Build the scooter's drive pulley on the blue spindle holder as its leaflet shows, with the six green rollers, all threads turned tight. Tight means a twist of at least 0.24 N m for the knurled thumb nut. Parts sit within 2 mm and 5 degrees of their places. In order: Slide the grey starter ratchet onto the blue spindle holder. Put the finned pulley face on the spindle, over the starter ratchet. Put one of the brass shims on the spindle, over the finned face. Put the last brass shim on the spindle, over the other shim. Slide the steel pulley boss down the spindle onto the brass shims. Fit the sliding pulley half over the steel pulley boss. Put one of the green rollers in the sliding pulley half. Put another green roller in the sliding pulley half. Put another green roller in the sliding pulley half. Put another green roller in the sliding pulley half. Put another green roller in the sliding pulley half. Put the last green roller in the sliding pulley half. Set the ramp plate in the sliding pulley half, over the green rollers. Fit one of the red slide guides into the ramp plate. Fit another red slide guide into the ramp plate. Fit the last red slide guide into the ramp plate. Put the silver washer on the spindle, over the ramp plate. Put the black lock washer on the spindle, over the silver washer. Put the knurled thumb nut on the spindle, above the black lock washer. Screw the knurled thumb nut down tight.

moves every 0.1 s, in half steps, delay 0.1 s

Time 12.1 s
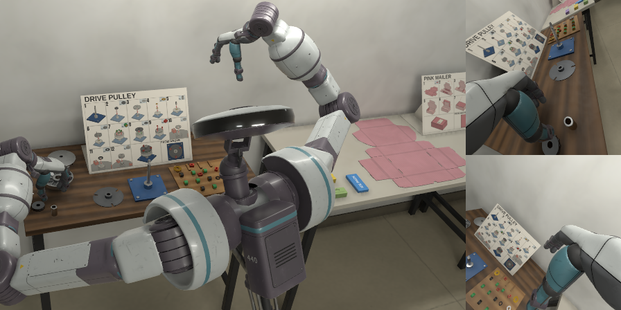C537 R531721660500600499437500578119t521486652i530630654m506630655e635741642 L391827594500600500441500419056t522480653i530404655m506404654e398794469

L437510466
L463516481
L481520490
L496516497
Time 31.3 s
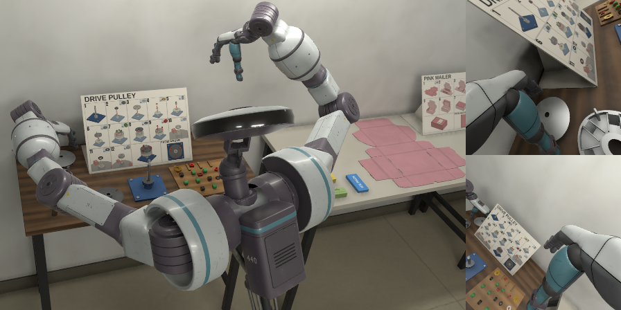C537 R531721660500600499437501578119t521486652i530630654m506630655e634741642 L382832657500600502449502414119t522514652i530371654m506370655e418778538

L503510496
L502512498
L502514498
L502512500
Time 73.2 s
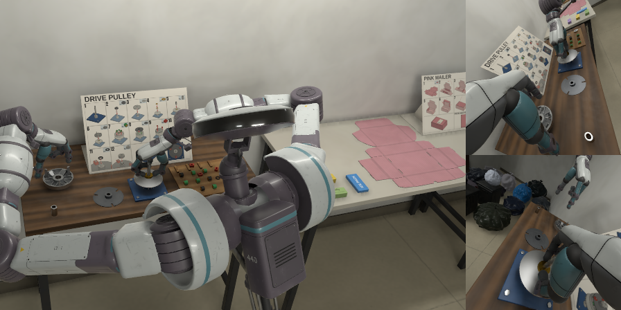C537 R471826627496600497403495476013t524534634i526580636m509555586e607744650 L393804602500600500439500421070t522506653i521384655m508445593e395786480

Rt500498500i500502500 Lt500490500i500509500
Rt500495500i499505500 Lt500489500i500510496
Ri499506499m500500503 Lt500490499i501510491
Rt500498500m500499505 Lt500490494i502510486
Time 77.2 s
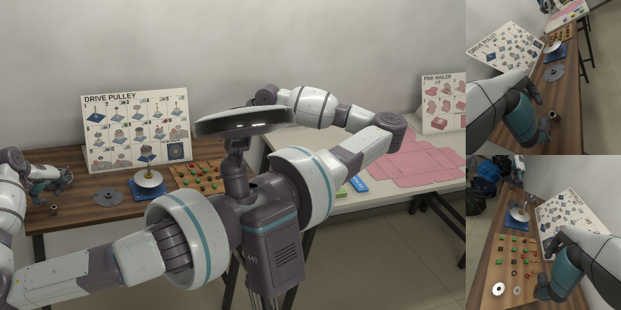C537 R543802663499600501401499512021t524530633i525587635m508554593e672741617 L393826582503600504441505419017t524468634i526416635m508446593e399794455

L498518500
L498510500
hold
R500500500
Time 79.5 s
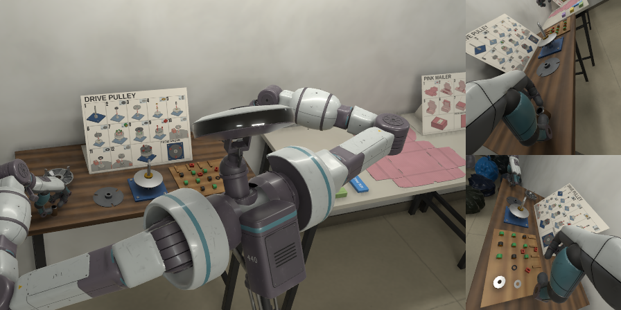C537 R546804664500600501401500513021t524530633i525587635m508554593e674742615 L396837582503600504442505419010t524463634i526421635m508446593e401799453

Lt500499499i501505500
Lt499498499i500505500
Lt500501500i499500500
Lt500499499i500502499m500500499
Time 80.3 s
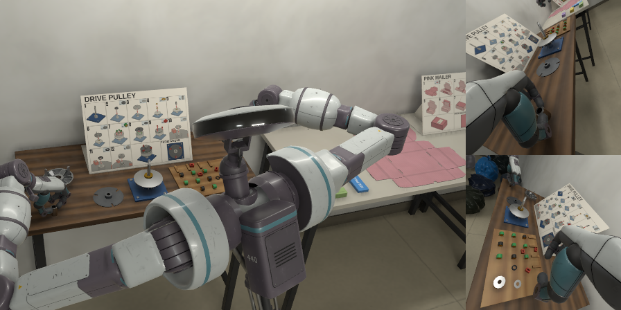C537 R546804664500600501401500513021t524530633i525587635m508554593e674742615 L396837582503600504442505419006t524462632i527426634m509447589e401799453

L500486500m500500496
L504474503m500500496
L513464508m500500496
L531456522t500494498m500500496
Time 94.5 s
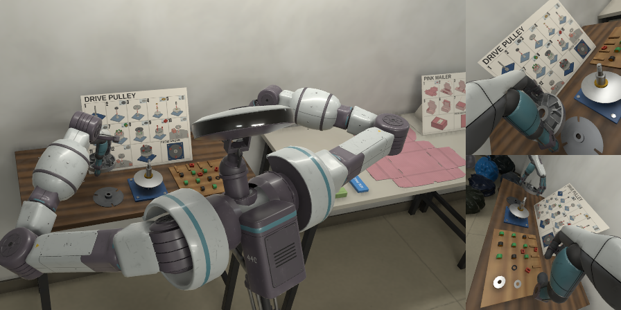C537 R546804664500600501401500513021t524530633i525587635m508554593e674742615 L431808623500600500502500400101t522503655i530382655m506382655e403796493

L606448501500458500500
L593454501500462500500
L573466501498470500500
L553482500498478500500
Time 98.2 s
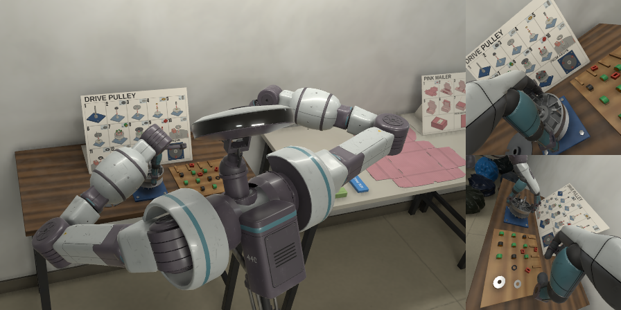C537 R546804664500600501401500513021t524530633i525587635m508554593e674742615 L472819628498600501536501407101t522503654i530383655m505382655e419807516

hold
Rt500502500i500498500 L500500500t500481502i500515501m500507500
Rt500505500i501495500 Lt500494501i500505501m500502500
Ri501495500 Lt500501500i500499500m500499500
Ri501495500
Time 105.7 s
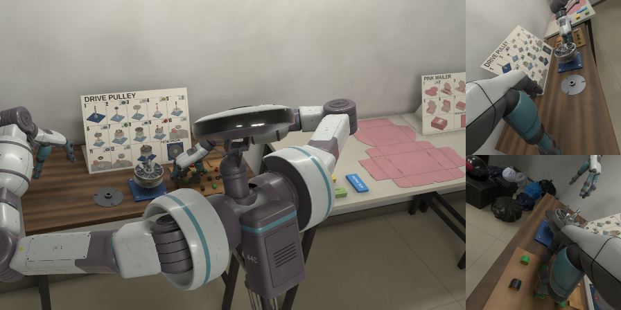C537 R506838637498600499405498468008t525538633i527578635m508554593e637746641 L393804602500600500439500421119t522514652i530371654m505370655e395785480

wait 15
Rt500502500i500498500
Rt499505500i500496500
hold
Rt500504500i501496500
Rt500503500i500496500
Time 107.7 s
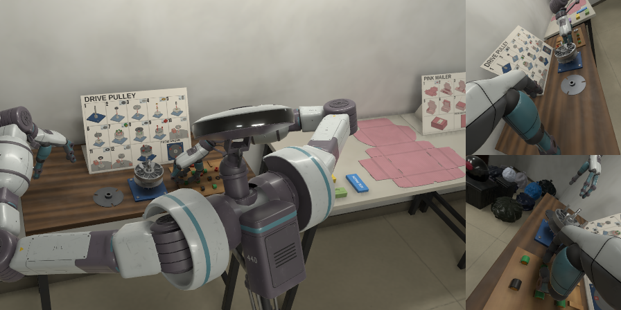C537 R506838637498600499405498468002t524542633i527575635m508554593e637746641 L393804602500600500439500421119t522514652i530371654m505370655e395785480

Ri500496500
Rt500503500i500496500
Rt500500499i500499499
Rt501502498i501497498m500500497
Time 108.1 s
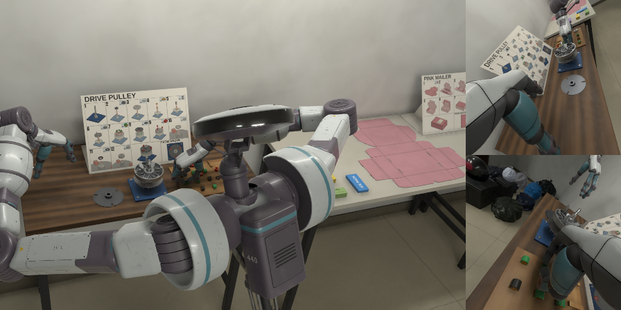C537 R506838637498600499405498468000t524543634i527572636m508554593e637746641 L393804602500600500439500421119t522514652i530371654m505370655e395785480

Rt501504497i501496497m500499496
R500498500
R500490500t501505498i501495498m500500496
R500476500m500500496
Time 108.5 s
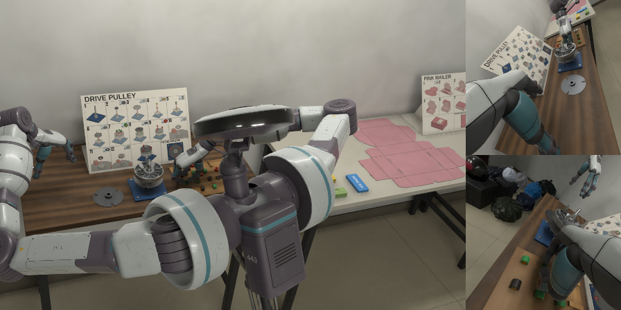C537 R506837637498600499405498468000t524543633i527572635m508554588e637746641 L393804602500600500439500421119t522514652i530371654m505370655e395785480

R500460500500504500500m500500496e513480496
R498446500502508500500m500500496e515476495
R496436499502510500500e515472495
R490432498502512500500m501500496
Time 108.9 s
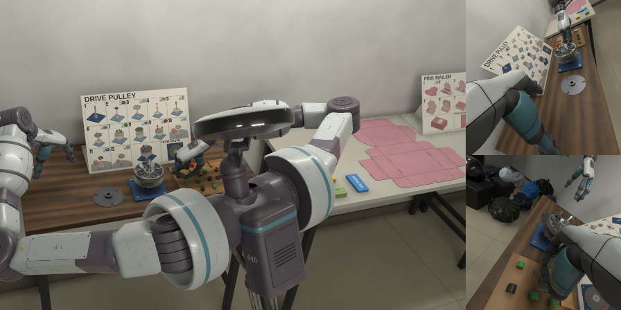C537 R506829637498600500404498471000t524543633i527572635m508554584e639744640 L393804602500600500439500421119t522514652i530371654m505370655e395785480

R482434497502516500500
R474438497504518503500m500501497
R466448496504520503500
R458456494504520501500
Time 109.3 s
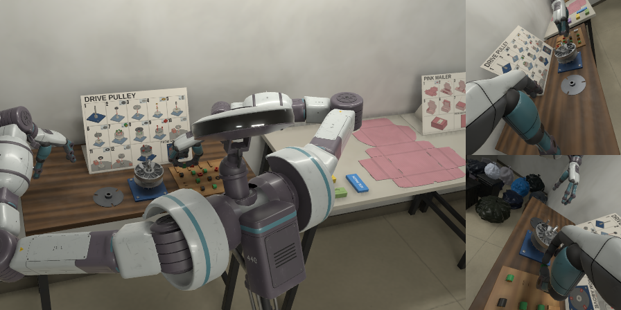C537 R502816637497600502402497482000t524543633i527572635m509555580e640739639 L393804602500600500439500421119t522514652i530371654m505370655e395785480

R449464492504522501500
R440472493504526501500e450478519
R432480492506530501500e433480522
R424482492508532501500e422482524
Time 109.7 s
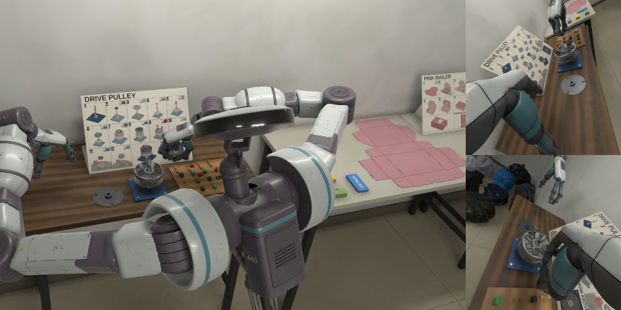C537 R491809636498600505400498499000t524543633i527572635m509555580e632736643 L393804602500600500439500421119t522514652i530371654m505370655e395785480

R417490489508534501500e406494525
R418494491508534501500t500505498m500501499e402498523
R434510492506528501500e417502517 Le498494498
R458520496504518501500
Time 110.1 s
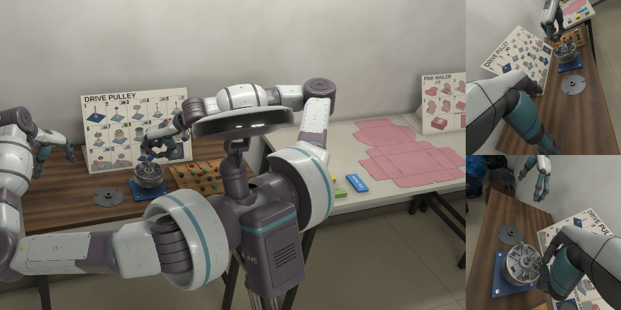C537 R476808634499600509402497521000t524543633i527572635m509556579e615733648 L393804602500600500439500421119t522514652i530371654m505370655e395785480

R482524499504510501500
R498526498
R500514498
hold
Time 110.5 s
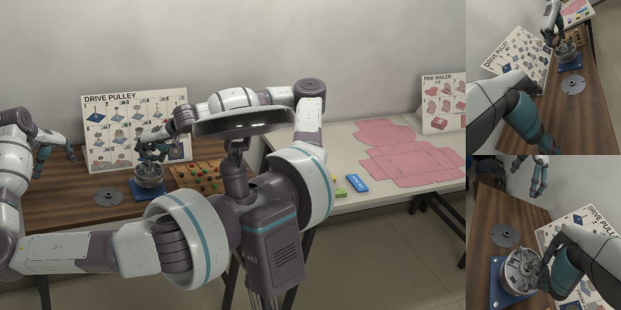C537 R472812634500599511404497528001t524543633i527572635m509556579e607735649 L393804602500600500439500421119t522514652i530371654m505370655e395784479

hold
hold
hold
hold
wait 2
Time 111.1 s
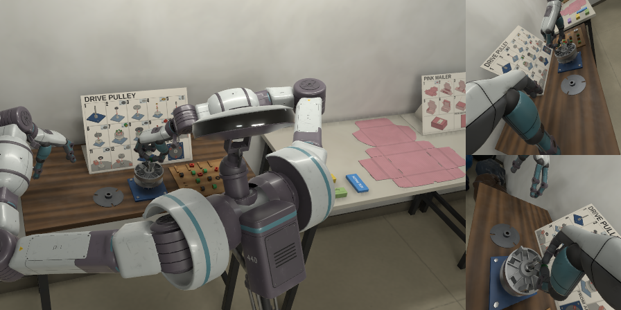C537 R472812634500599511404497527001t524543633i527572635m509556579e607736650 L393804602500600500439500421119t522514652i530371654m505370655e395784479

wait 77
Rt501505499i500495497
hold
hold
hold
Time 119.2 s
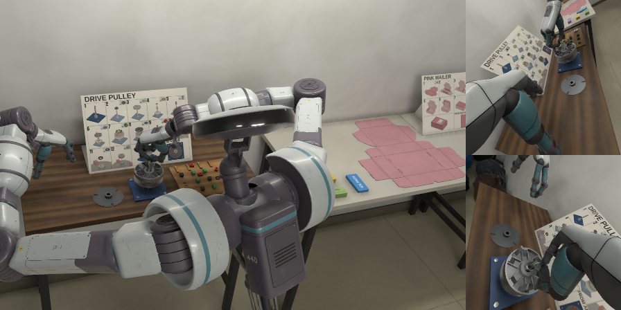C537 R472812634500599511404497527001t524543634i527572635m509556579e607736650 L393804602500600500439500421119t522514652i530371654m505370655e395784479

hold
hold
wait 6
R502506500500496500500
R502514498500492500500
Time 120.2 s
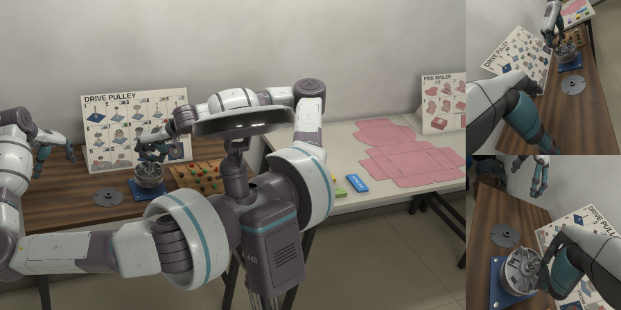C537 R472813634500599511404497526001t524543634i527571635m509556579e607736650 L393804602500600500439500421119t522514652i530371654m505370655e395784479

R502520498498492500500
R502522498498494500500
R500518500
R500514500500498500500
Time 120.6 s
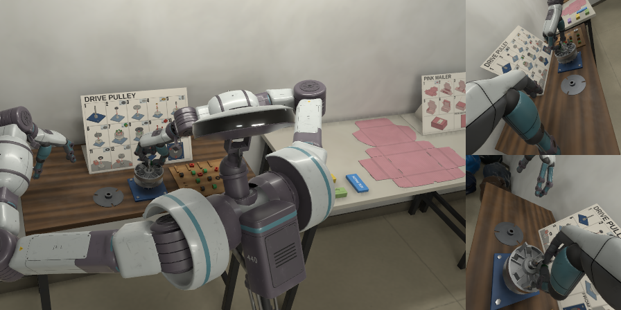C537 R472816633499599511403497522001t524543634i527571635m509556579e608737650 L393804602500600500439500421119t522514652i530371654m505370655e395784479

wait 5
Rt501506497
hold
hold
hold
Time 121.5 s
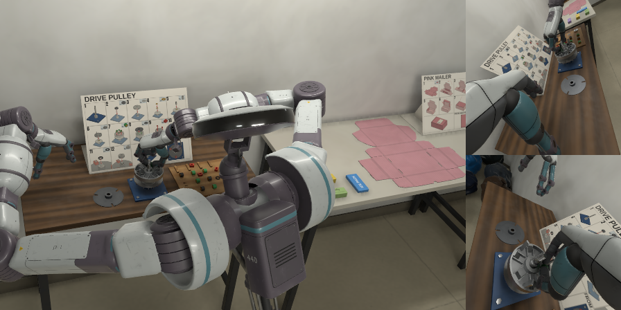C537 R472817634499599511402497522001t524543634i527571635m509556579e608738650 L393804602500600500439500421119t522514652i530371654m505370655e395784479

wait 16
Rt501506496i501496498
hold
hold
hold
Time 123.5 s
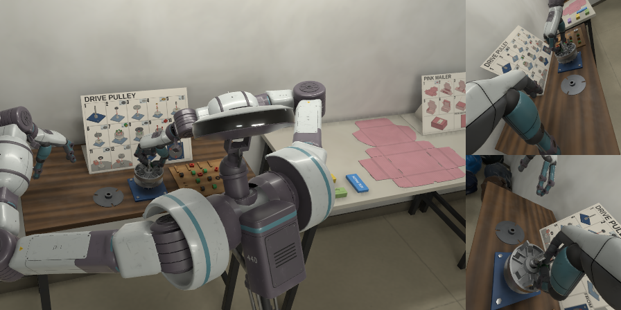C537 R472817634499599511402497522000t524543633i527572635m509556579e608738650 L393804602500600500439500421119t522514652i530371654m505370655e395784479

hold
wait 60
Rt500505497
hold
hold
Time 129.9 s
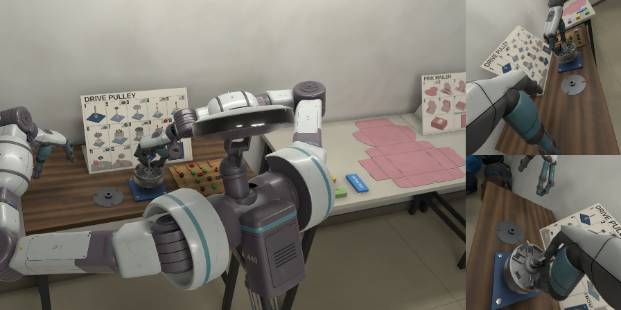C537 R472817634499599511402497522001t524543633i527572635m509556579e608738650 L393804602500600500439500421119t522514652i530371654m505370655e395784479

hold
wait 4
R502502500502502502500
R502502500501506506500
R502504500501506506500
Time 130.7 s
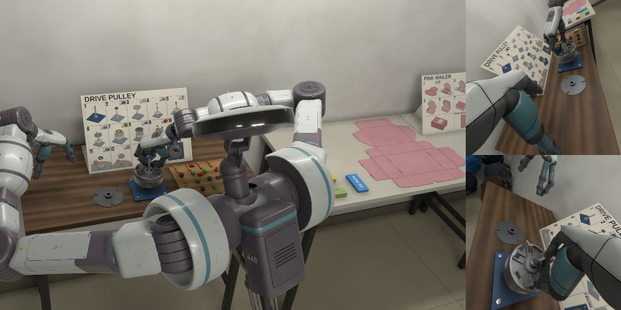C537 R472818634499599511403496523001t524543633i527572635m509556579e608739649 L393804602500600500439500421119t522514652i530371654m505370655e395784479

hold
R500504500502500502500
R500506500
R500508500
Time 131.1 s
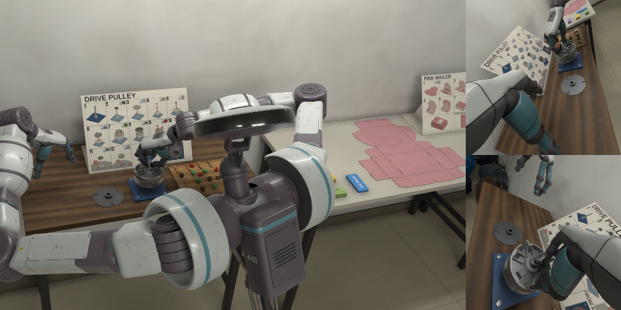C537 R472818634496599512403493525001t524543633i527572635m509556579e609740649 L393804602500600500439500421119t522514652i530371654m505370655e395784479

hold
hold
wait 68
Rt501505498i501494497
hold
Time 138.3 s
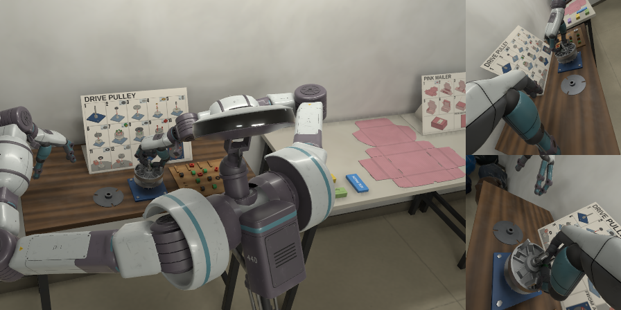C537 R472819634496599512403493524001t524543633i527572635m509556579e609741649 L393804602500600500439500421119t522514652i530371654m505370655e395784479

hold
hold
hold
hold
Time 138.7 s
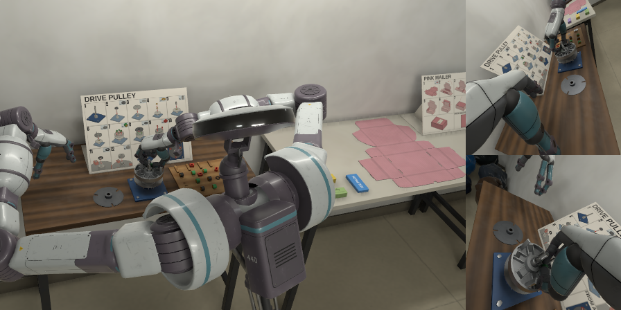C537 R472819634496599512403493524001t524543633i527572635m509556579e609741649 L393804602500600500439500421119t522514652i530371654m505370655e395784479

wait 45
Rt500504498i500496498
Rt500501499i500499499
Rt500499500i500501500
hold
Rt500499500i500502500
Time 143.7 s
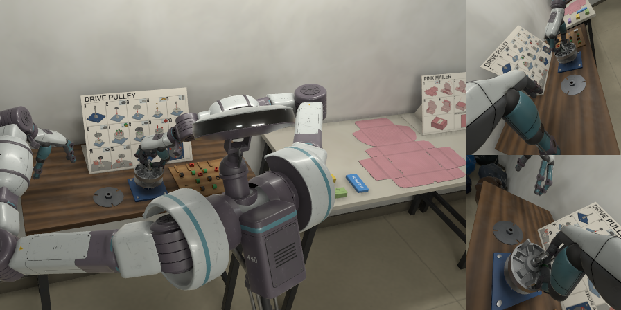C537 R472819634496599512403493524001t524542633i527572635m509556579e609741649 L393804602500600500439500421119t522514652i530371654m505370655e395784479

Rt500498500
Rt500496500i500503500
Ri500504500
hold
hold
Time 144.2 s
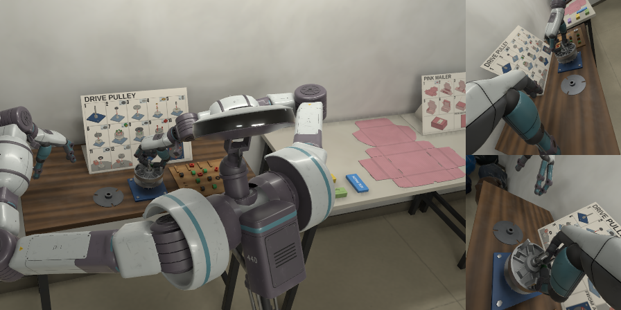C537 R472819634496599512403493524006t524539633i527575635m509556579e609741649 L393804602500600500439500421119t522514652i530371654m505370655e395784479

hold
R500494500
R500486500e500486500
R500474500m500499503
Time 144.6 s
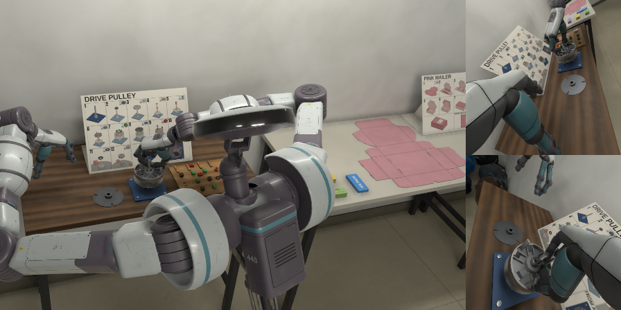C537 R472818634496599512403493524008t524538633i527577635m509556579e609741649 L393804602500600500439500421119t522514652i530371654m505370655e395784479

R500466500i499501500m500500507
R500462500m500500507
R502464498498496500500m500500507
R511462498498492500500m500499506
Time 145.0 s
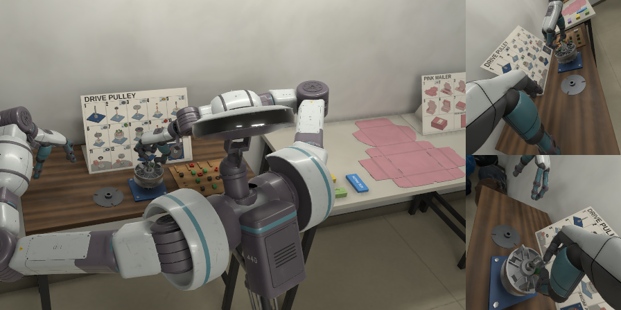C537 R472812634496599512403493524008t524538633i526578635m509556585e610737649 L393804602500600500439500421119t522514652i530371654m505370655e395785479

R523464498498488500500m500499506
R539476497496484497500e545480490
R556492496494480497500e564486485
R574512493494474497500m500500501e577500480
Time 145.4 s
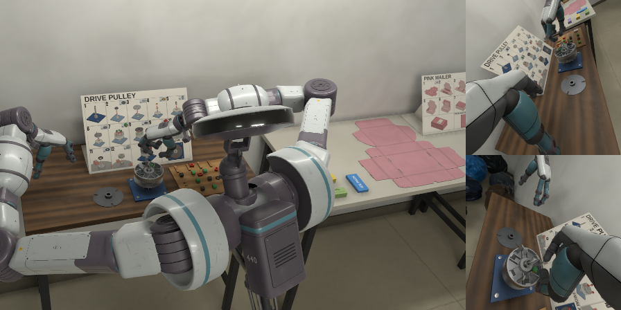C537 R478806633496599510401494515008t524538633i526578635m509554592e616734648 L393804602500600500439500421119t522514652i530371654m505370655e395785479

R587524492494468499500m500500501e588506474
R593540491492466497500e589520472
R589536492492466497500e581518470
R581544493493468495500
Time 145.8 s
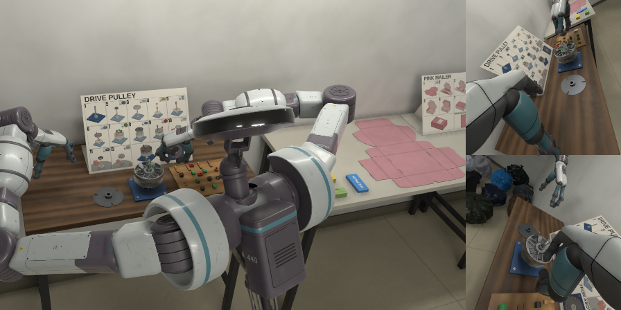C537 R494811631495600506400495494008t524538633i526578635m509554593e632735642 L393804602500600500439500421119t522514652i530371654m505370655e395785479

R571548493493472495500
R554550496495476495500
R543552498495480495500
R529558497496484497500
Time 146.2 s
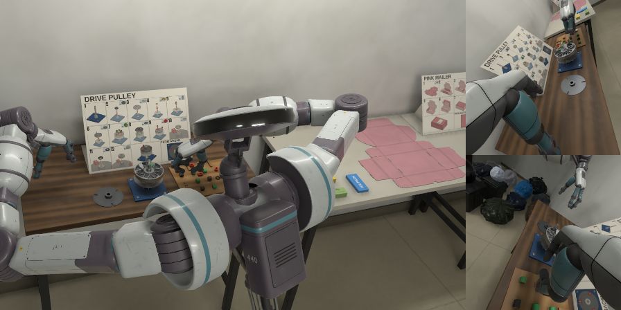C537 R508820629496600502403497476008t524538633i526578635m509554593e644739638 L393804601500600500439500420119t522514652i530371654m505370655e395784479

R519560497496488497500
R508554499498492498500e489510506
R502542500
R498522500500498500500
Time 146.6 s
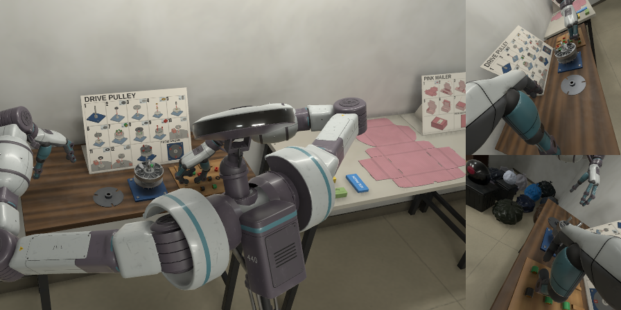C537 R511831628498600500405498468008t524538633i526578635m509554593e644742637 L393804602500600500439500421119t522514652i530371654m505370655e395784479

R500508500
hold
hold
hold
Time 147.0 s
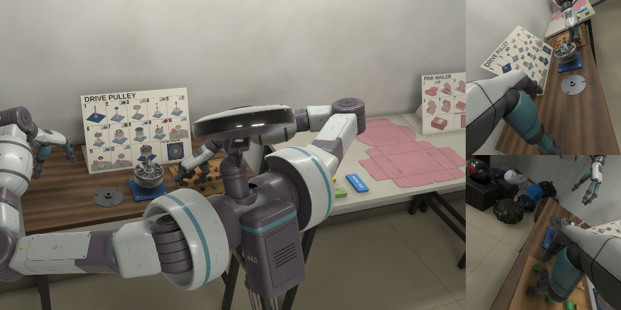C537 R511833628498600499405498468008t524538633i526578635m509554593e643743638 L393804602500600500439500421119t522514652i530371654m505370655e395784479

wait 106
R500502498
R499506492
R499512486
R499518486
